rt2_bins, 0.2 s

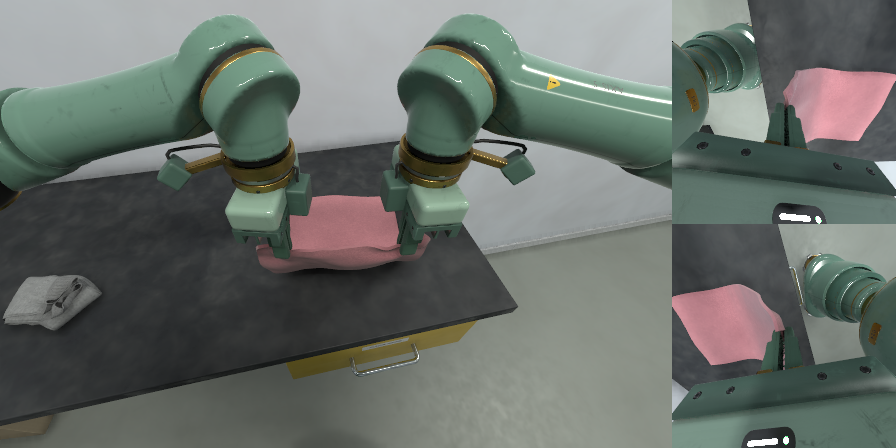R 383 -96 1056, -3 1 -100, -99 -11 3, 4. L 375 73 1058, -2 -2 -100, 99 -10 -2, 3. Base. Head 0 49. Camera 147 0 1364, 66 0 -75, 0 -100 0

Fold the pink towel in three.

0 127 128 132 127 130 128 255 127 127 132 128 128 128 255 128 128 128 128 128
